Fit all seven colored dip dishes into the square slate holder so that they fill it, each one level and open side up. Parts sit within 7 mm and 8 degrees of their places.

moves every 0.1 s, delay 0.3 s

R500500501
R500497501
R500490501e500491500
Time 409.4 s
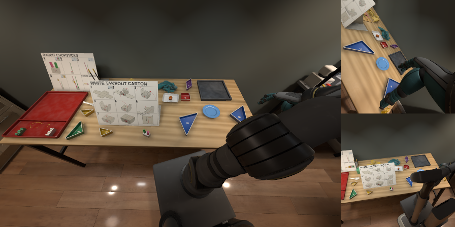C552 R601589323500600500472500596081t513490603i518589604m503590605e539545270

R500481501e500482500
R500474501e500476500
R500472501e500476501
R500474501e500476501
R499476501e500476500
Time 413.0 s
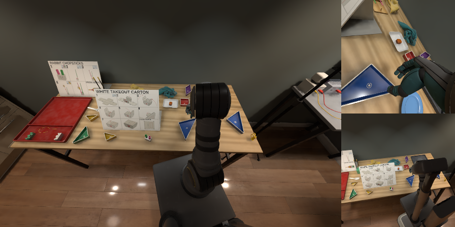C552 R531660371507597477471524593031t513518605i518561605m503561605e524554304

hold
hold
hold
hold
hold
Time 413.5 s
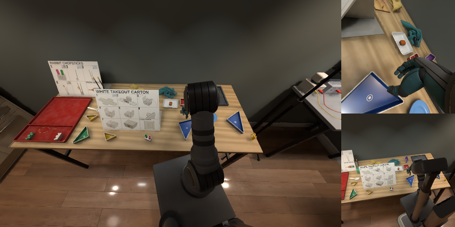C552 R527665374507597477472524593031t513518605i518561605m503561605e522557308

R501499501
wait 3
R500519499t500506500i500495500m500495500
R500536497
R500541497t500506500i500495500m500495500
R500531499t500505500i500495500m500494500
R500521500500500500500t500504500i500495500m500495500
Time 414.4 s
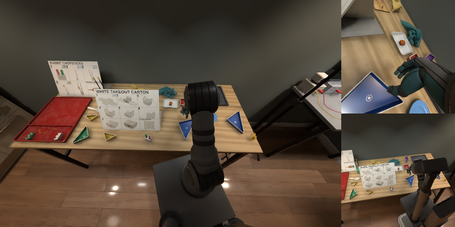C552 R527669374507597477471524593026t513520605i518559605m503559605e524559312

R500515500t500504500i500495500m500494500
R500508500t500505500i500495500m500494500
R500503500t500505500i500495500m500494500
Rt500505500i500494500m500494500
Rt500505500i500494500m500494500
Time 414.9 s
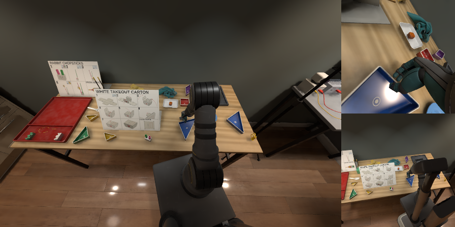C552 R527681373507597477472524593012t513527605i518552605m503551606e529564318

Rt500501500i500494500
Rt501512495i499492496m500496497
Rt503525488i499486492m501492494
Rt505534480i498481488m501489492
Rt504532481
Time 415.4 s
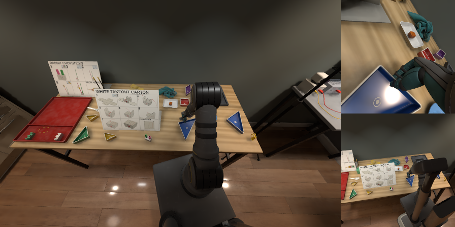C552 R527682373507597477472524593002t513530605i518545606m503545607e529564318

Ri495482490m500489494
hold
hold
Rt506531482
hold
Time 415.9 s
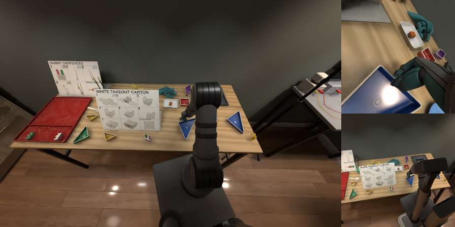C552 R527682373507597477472524593000t513533604i518544605m504544605e529564318

hold
hold
Rt505531482
hold
hold
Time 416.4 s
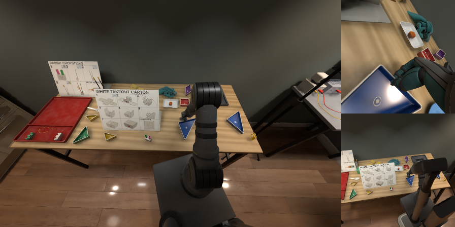C552 R527682373507597477471524593000t513533604i518544605m504544605e529564318

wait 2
R501493500
R501485500
R500470500
R499458500
R500452500
R500454500
R501469500
hold
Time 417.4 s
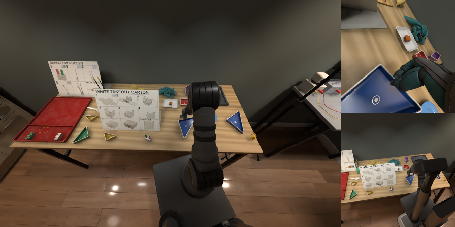C552 R527670373507597478471523593000t515533604i518544605m504544605e524557309

R501497500
hold
hold
hold
hold
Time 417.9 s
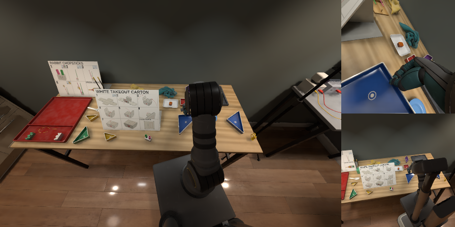C552 R527660373507597477472524593000t518533604i517544605m504541604e522554304

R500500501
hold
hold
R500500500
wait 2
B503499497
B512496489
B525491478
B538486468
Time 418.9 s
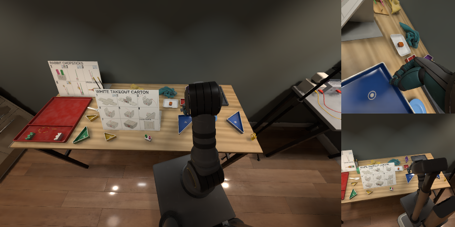C552 R527660373507597477472524593000t518533604i517544605m504541604e522554305

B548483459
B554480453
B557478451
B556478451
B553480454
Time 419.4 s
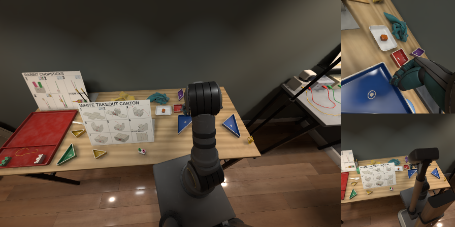C552 R527660373507597477472524593000t518533604i517544605m504541603e523554305

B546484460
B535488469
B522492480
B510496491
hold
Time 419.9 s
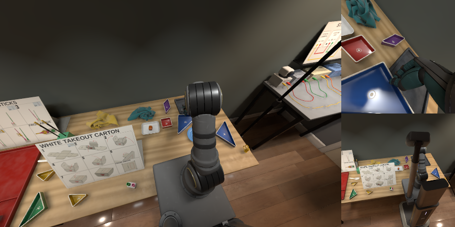C552 R527660372507597477472524593000t518533604i517544605m504541603e522554303

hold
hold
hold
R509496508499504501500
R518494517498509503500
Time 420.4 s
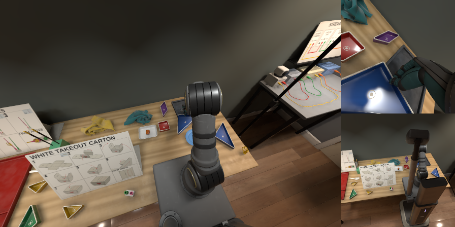C552 R527660373507597477472524593000t518533604i517544605m504541603e522554305

R530494527498514504500
R537497533498517505500t498531482
R541499536498519506500t497531482
R541501536498519506500t496532481
R539506534499519506500
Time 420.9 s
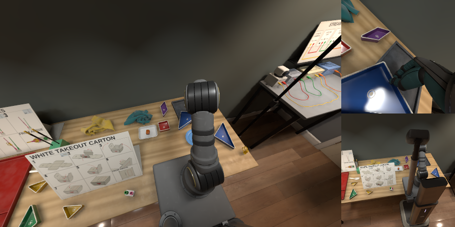C552 R536658382499597475485525596000t518533604i517544605m504541603e523558311

R536513530499517505500
R526522521500512504500
R514526512500507502500
R505519504
hold
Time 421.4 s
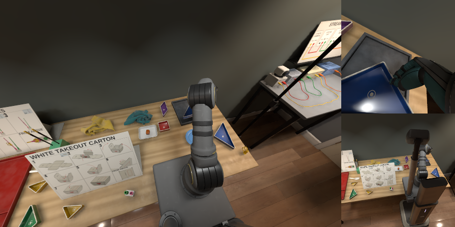C552 R553663396483595474510527596000t517533604i517544605m504541604e529571324

R500501500
hold
hold
R499501499501499499500
R498503498501497498500
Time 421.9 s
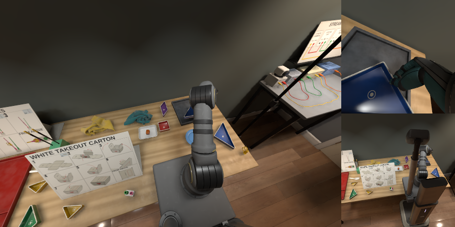C552 R554668398482595475512527595000t517533604i517544605m504541604e530574326

R498506498
R499508499
R501511500
R501514500
R500515500e500509505
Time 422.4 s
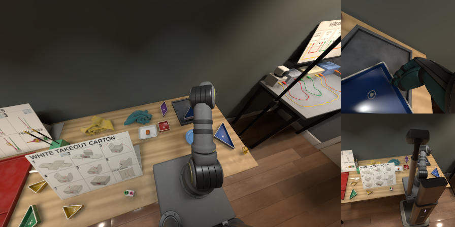C552 R553670397485596476510526596000t517533604i517544605m504541604e530574326

R500514499e499508505
R500510500
R500507500
hold
hold
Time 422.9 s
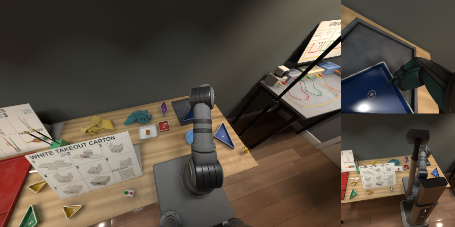C552 R554677397485596476510526596000t517533604i517544605m504541604e531578328

hold
R500501500500500500500t499517493i499490496m500496498
Rt500501500i500499500m500499500
Rt500499500i500501500m500501500
Rt500499500i501502500m500502500
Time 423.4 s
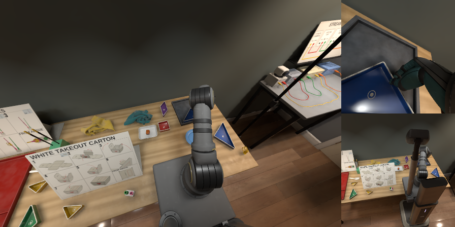C552 R554678397485596476510526596000t517533604i517544605m504541603e531579329

R500500499t499499499i500502500m500503500
R500497500t499498499i500503500m500504500
R500488500t497492500i500510500m500511501
R502478499500501500500t496487500i500516499m500514501
R507469493501505499500i501512500m500514501
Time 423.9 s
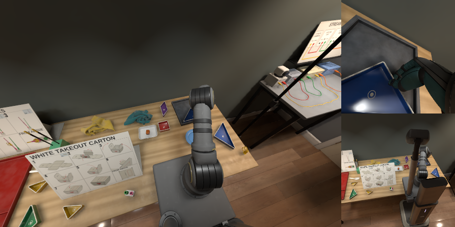C552 R554678397485596476510526596003t518530604i517547605m504544603e531578329

R513465486501510499500m500509501
R520472478501515498500t498497500
R526483473501519498500t499499500
R529492470501521498500m500501500
R529497469500521498500
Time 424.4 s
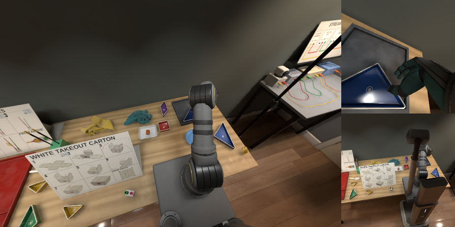C552 R558665393483596479521524595030t514518604i518561605m504560605e529569322

R529499469500521497500
R528500470500521497500
R529500470500522497500
R529500470500522497500
R529500470500522497500e491499498
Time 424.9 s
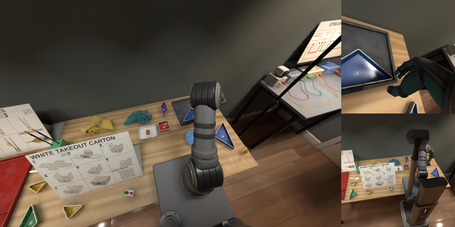C552 R571663378481597487553521582031t513517604i518561605m504561605e529562316

R528500470499521497500
R528500470499521497500
R528500470499521497500
R529500469499522497500
R528500470498522497500
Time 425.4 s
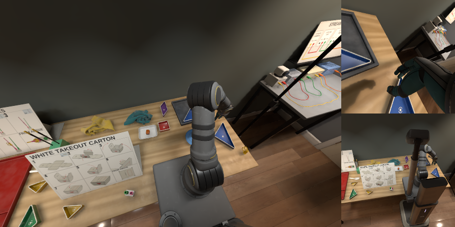C552 R585663364482598494579518558031t513517604i518561605m504561605e526562315

R528501470498522497500
R527503471498521497500
R525508474498519497500
R521512478498516498500
R513510487
